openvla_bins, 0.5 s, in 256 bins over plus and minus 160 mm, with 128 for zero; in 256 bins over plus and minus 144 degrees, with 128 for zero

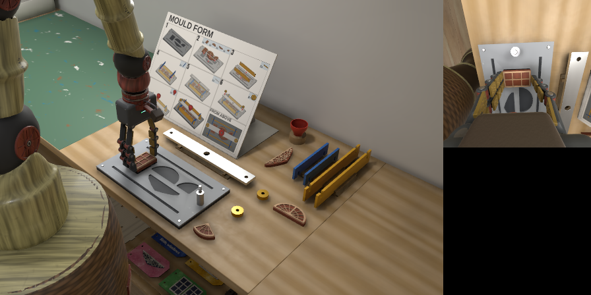R -210 22 1283, -2 80 60, 68 -43 60, 67. Base. Camera 834, 1 -80 -60

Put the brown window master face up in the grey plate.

128 134 132 128 128 128 120 128 128 128
